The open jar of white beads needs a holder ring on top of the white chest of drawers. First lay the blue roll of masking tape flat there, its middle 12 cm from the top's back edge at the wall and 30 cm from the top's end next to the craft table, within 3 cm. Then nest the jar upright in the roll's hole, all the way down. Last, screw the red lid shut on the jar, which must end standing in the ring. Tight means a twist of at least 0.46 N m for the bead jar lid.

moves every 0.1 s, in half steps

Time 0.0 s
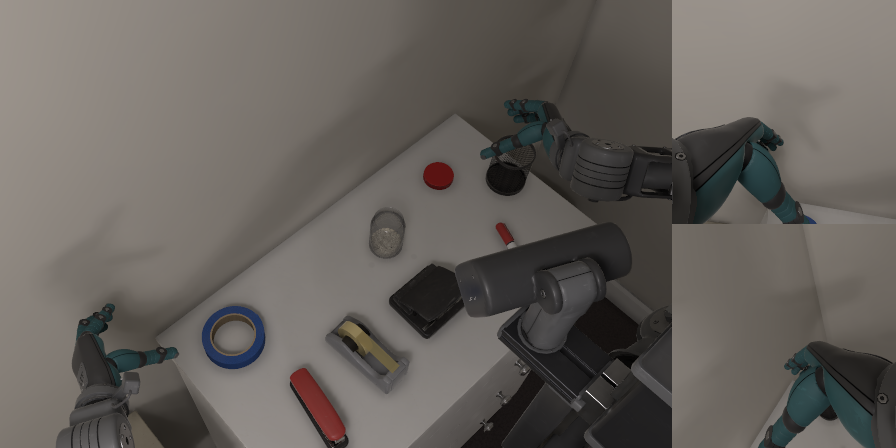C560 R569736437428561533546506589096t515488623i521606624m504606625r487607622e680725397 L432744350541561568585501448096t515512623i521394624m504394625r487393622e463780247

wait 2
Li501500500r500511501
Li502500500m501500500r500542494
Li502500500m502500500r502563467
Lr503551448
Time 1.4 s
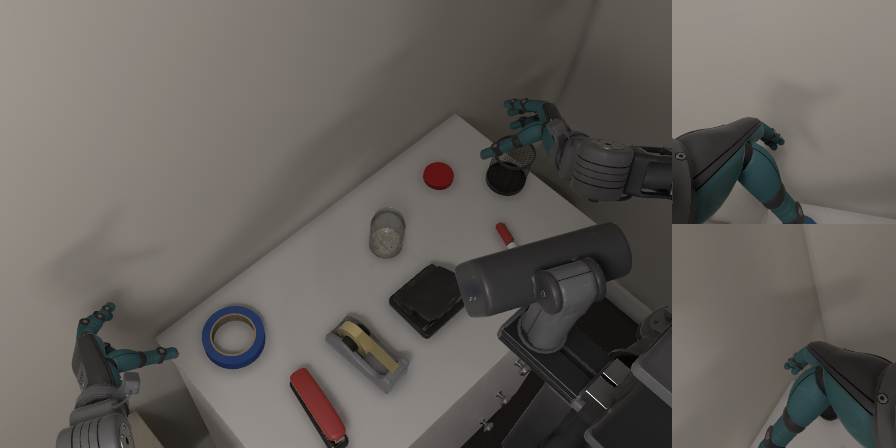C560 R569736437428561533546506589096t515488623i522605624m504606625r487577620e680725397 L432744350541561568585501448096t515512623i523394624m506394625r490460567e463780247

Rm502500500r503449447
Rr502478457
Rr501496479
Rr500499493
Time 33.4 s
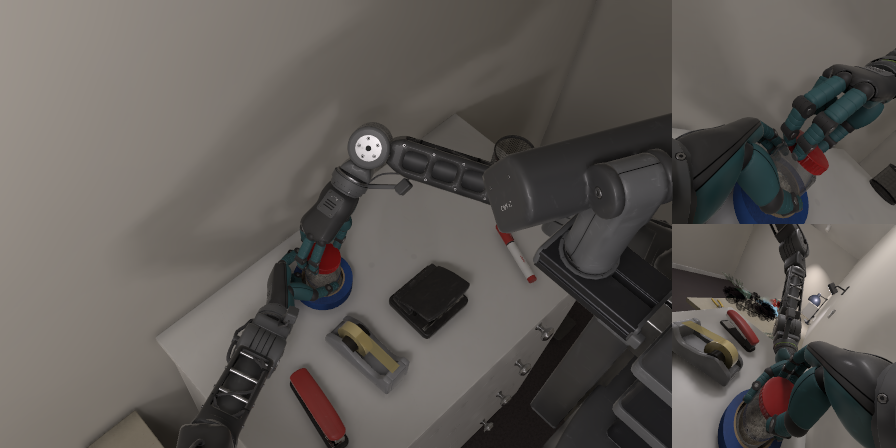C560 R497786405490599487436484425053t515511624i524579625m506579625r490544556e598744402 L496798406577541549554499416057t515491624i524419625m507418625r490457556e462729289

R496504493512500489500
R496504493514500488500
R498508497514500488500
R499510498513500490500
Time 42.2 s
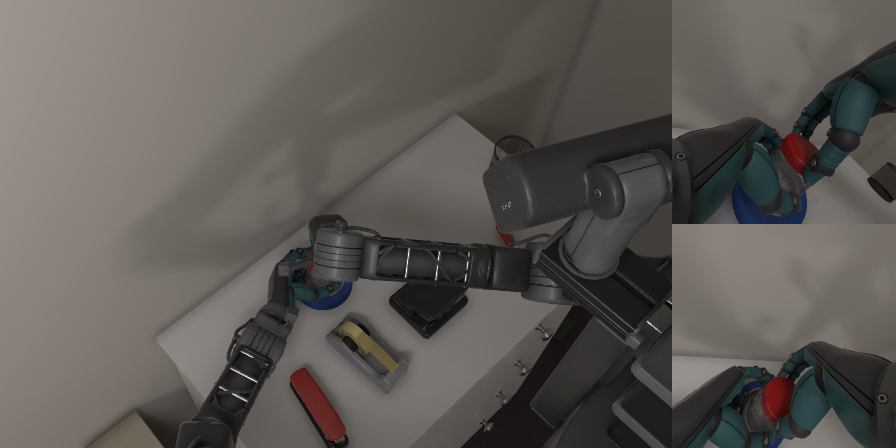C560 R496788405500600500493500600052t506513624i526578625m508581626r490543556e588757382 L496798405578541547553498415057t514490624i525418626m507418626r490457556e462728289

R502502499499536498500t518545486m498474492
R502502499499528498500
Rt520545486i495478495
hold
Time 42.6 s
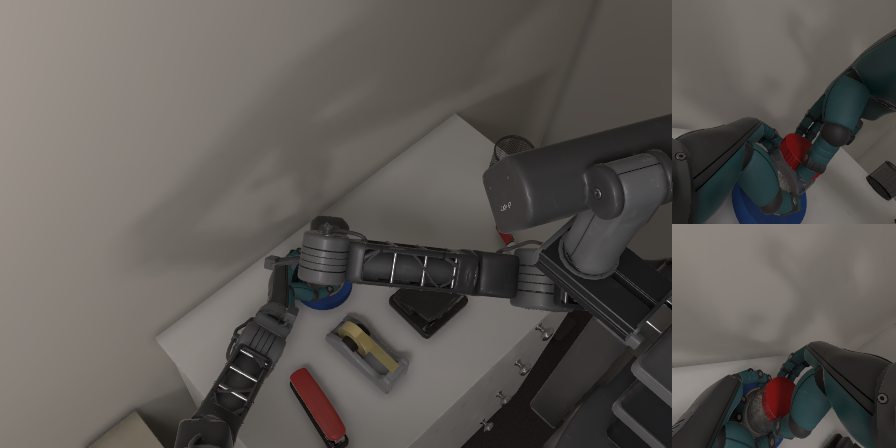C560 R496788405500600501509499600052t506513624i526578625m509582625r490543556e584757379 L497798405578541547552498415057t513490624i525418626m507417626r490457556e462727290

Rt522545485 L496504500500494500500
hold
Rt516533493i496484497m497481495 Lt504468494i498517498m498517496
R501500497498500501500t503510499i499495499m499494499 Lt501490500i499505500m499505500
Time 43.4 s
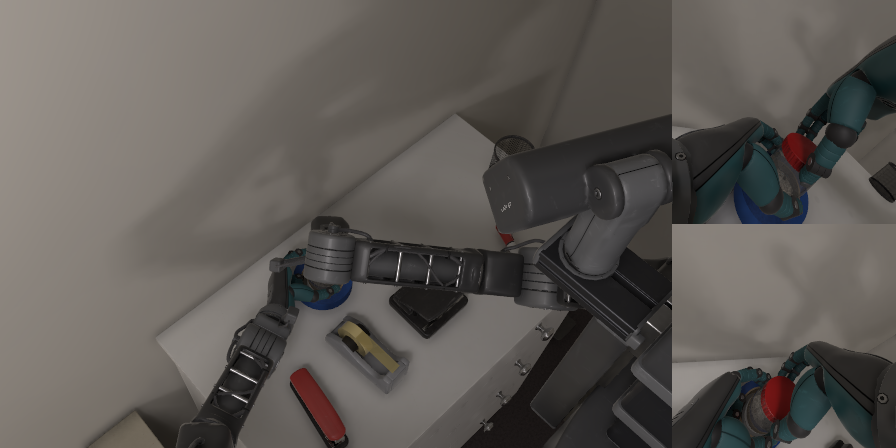C560 R496788404500600500501500600060t508509624i526582625m509585626r490543556e586757380 L496799405577542548554498416065t514494624i525415626m507414626r490457556e462729289

R500498500500490500500t505484500i498520500m498518500r500497507 Lt501519498i499481499m500482499r500501505
Rt506490500i498512499m498509499 Lt501512499i499488499m499488499r500500506
R500498500500494500500t504499500i498501499m498499499r500499505 Lt501503500r500501506
R499484498t502502501r500500504 Li500501500
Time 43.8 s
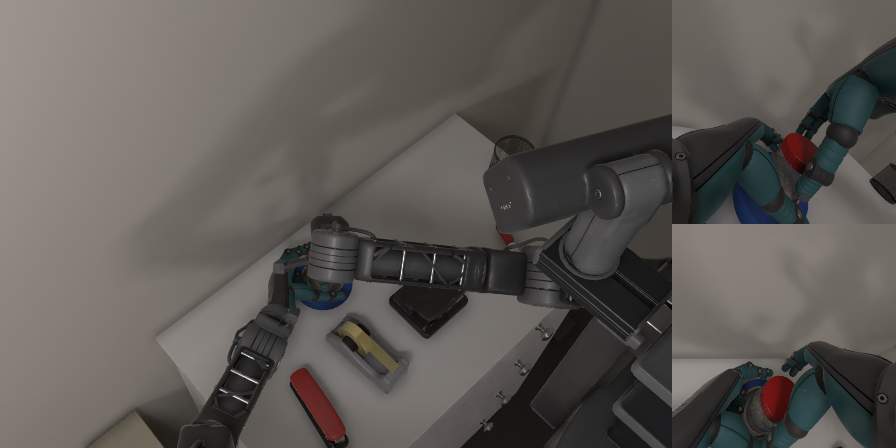C560 R496788404500600500496500600089t514495624i524598625m507599625r490540563e587757381 L496799405577542548554498416096t515511623i524397625m506398626r490459563e462729289

R500466500 Lt500498501
R508448502504496502500e504488519 Lr500500501
R515440503508490502500 L497498499
R531448505514482504500 L493498495
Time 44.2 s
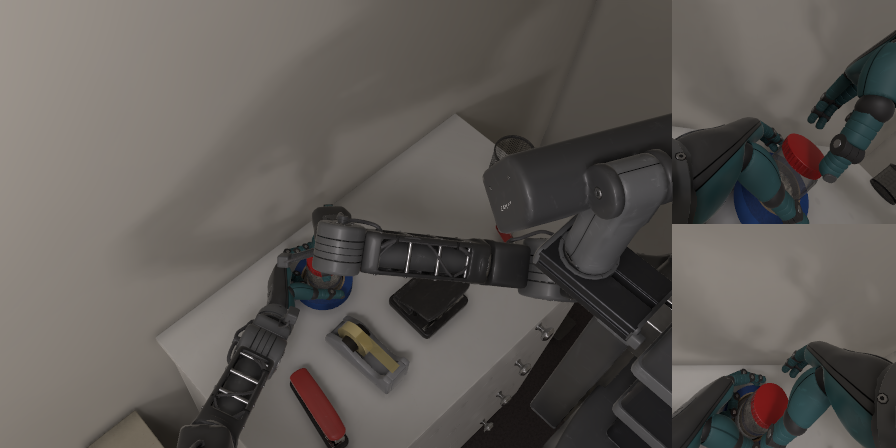C560 R498779405499600502492497600086t514496625i524597625m506597625r490540566e588756384 L496799405577541549554498416096t515509624i524398625m506398626r490460566e462729289

R540462505519476505500 L484496488
R548472507522472506500 L476494482
R547474505524472505500 L469490479
R544476505522474506500 L461486476
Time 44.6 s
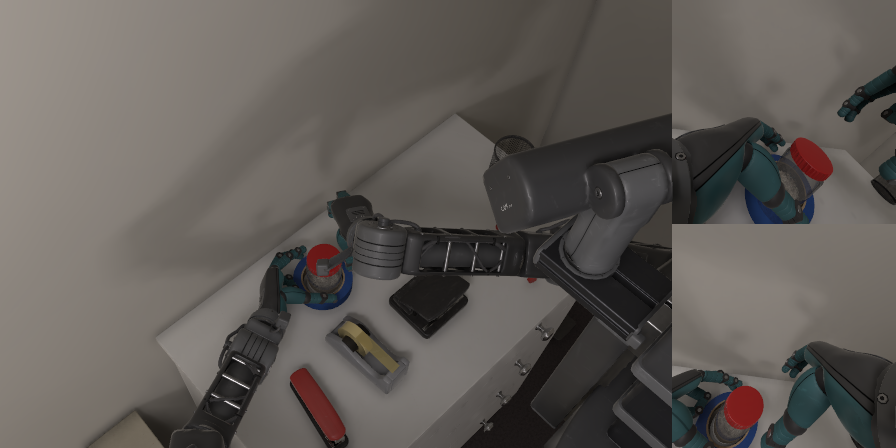C560 R506772407494598516475483595086t514496625i524597625m506597625r490540566e601757391 L492798402577541549554498416096t515509624i524397625m506398626r490460566e460727286

R540476505519476505500 L456482472499500503500
R537480504516478504500 L458476471497500506500
R533482504514480504500 L458470471495500507500
R527486503513484502500 L463464475494500510500
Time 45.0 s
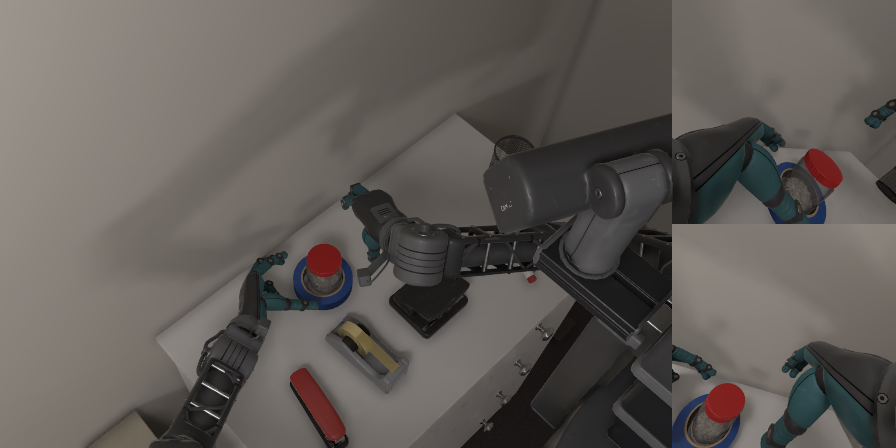C560 R513767408487596526461470587086t514496625i524597625m506597625r490540566e614755395 L483793397575545548555498416096t515509624i524397625m506398626r490460566e455720281

R521488504511488503500 L469466479494498513500
L477466483494498513500
L480468486494498513500
L480470489495500512500
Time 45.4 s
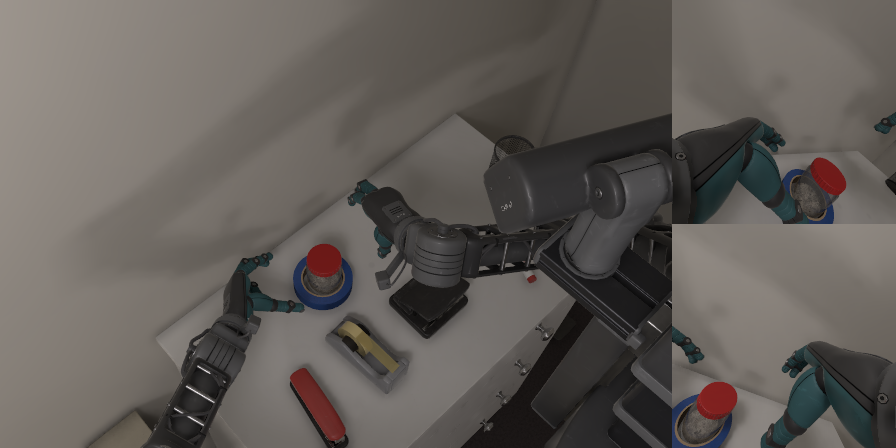C560 R516766408484594530457466583086t514496625i524597625m506597625r490540566e619754397 L478787393570553547556500417096t515509624i524397625m506398626r490460566e452713275

R500500500 L484478488496500509500
L492488493
L499496498498500501500
hold
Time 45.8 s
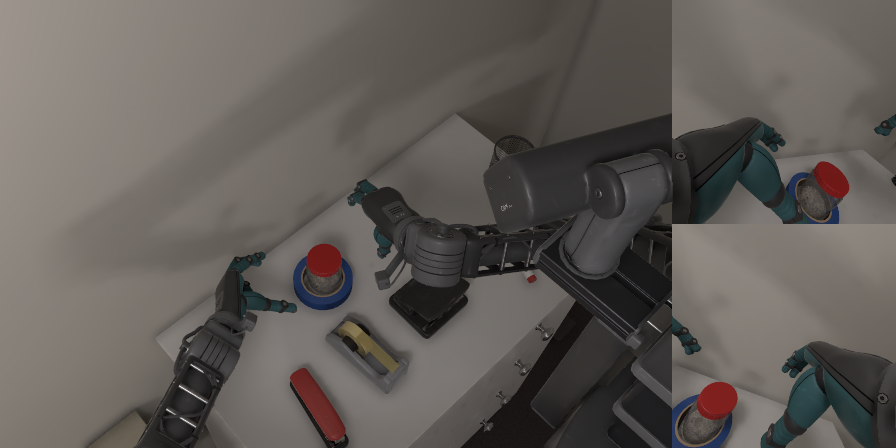C560 R516766408484594530457466584086t514496625i524597625m506597625r490540566e619754397 L475784391568557546556500417096t515509624i524397625m506398626r490460566e451710273

hold
L500500500
hold
hold
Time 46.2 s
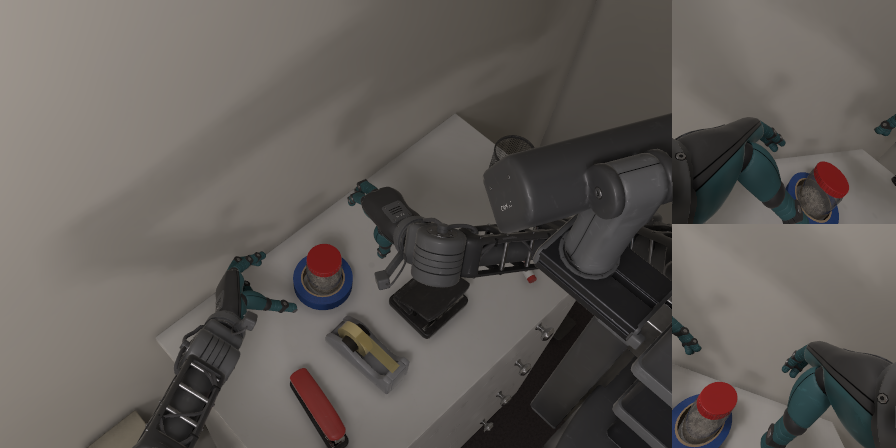C560 R516766408484594530457466584086t514496625i524597625m506597625r490540566e619754397 L475784391568557546556500417096t515509624i524397625m506398626r490460566e451710273

hold
hold
hold
hold
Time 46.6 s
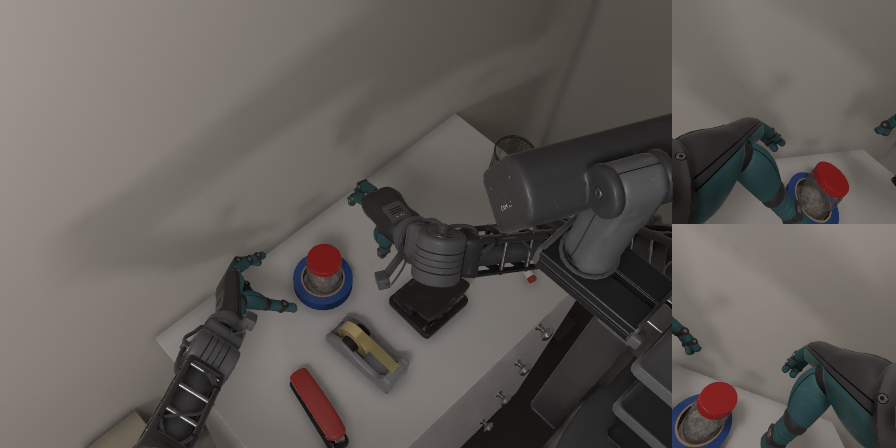C560 R516766408484594530457466584086t514496625i524597625m506597625r490540566e619754397 L475784391568557546556500417096t515509624i524397625m506398626r490460566e451710273

done
